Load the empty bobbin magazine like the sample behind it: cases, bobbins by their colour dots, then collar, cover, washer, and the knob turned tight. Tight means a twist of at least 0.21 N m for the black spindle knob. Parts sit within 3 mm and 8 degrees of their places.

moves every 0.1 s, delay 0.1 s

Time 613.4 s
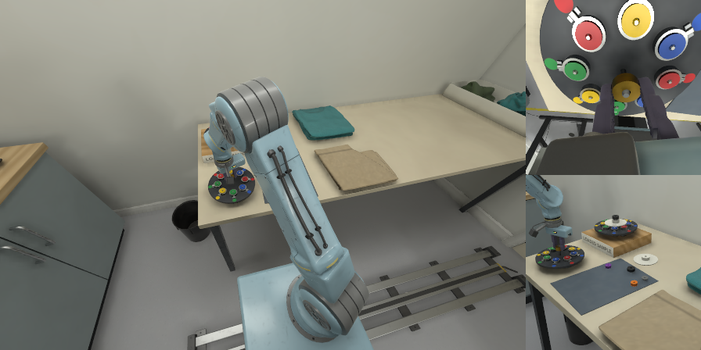C548 R466644371500600500584500554027e498539316

hold
hold
R500506500
R500511500
R500513500
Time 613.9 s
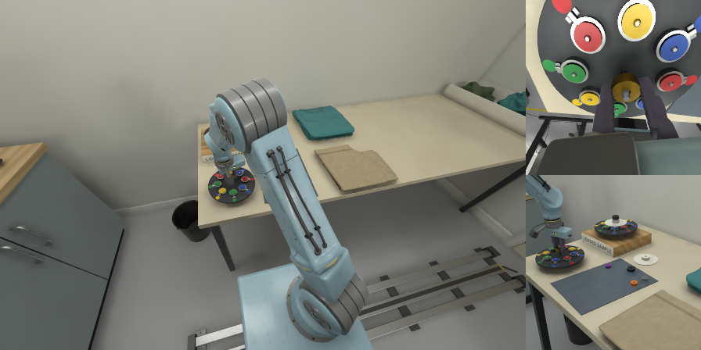C548 R466646371500600500584500555027e497540317

R500511500
R500508500
R500505500500500500510
R500502500500500500506
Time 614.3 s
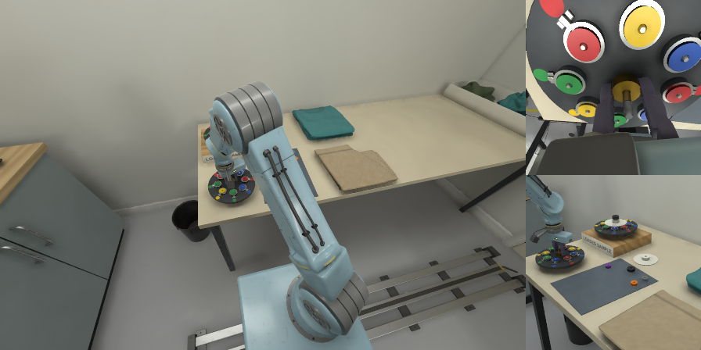C548 R466650371499600500584500555028e496541318

hold
hold
R500499500
R500492500
R500484500
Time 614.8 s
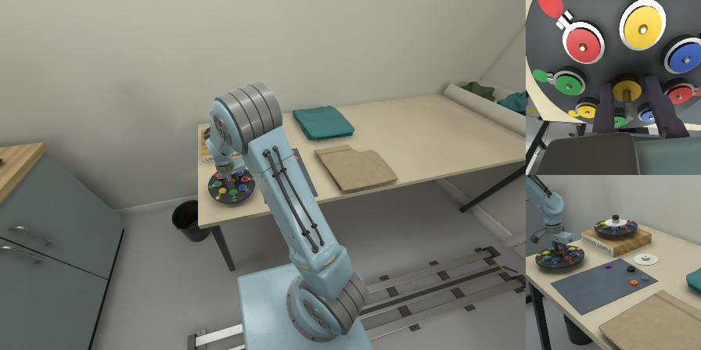C548 R466649371500600500584500554033e497541318

R501476502500497499500
R504472507499493499500
R513477522498484499500
R521486537498476498506
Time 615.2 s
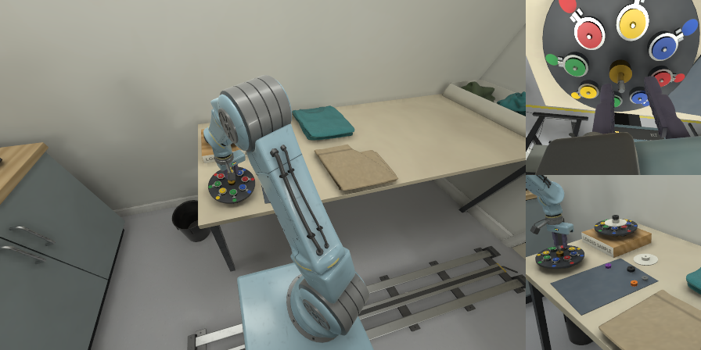C548 R469638375501600499577500564033e501538318

R525495546498473497500
R525497545498473496500e509518530
R527499546498472496500e509520530
R527501547498472496500
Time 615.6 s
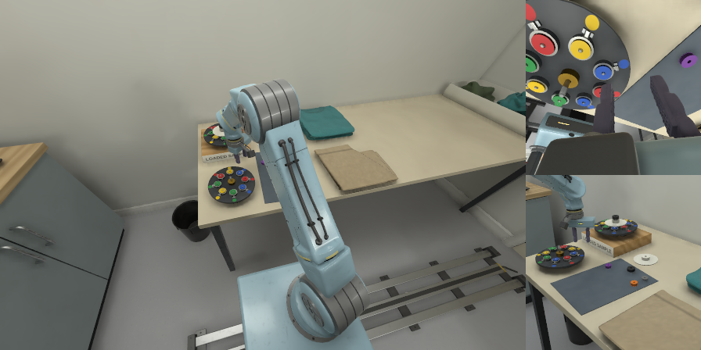C548 R480636395507600497545499589039e506545330

R527502548499472496500
R526503548499472496500
R526504548500472497500
R527506549500472497500
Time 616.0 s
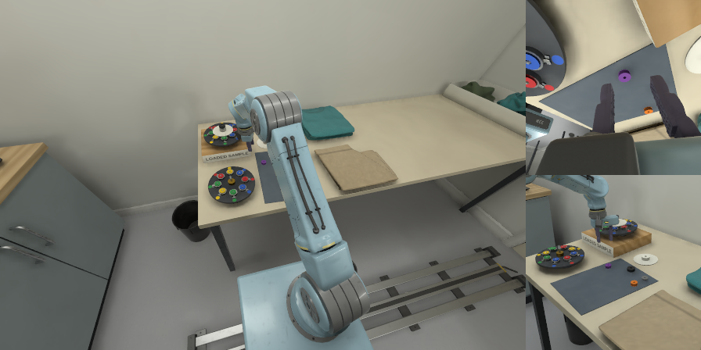C548 R492637416513599500504500600039e512557344

R526507547501472496500
R526509548501472496500
R525513548501472496500
R523516545502473496500
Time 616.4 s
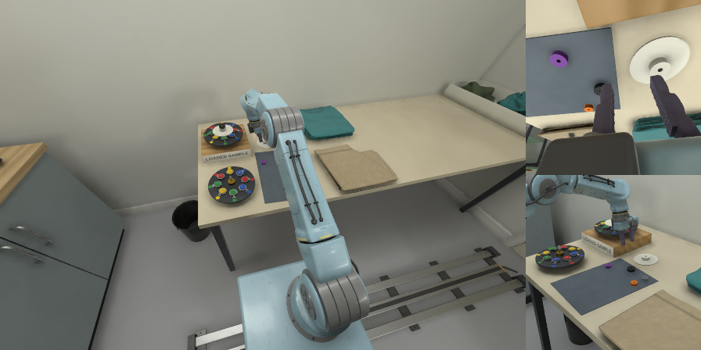C548 R503641436517598506464500593039e517573356

R519518539503472497500
R515520531503472497500
R511519521503472497500
R506517512503474497500
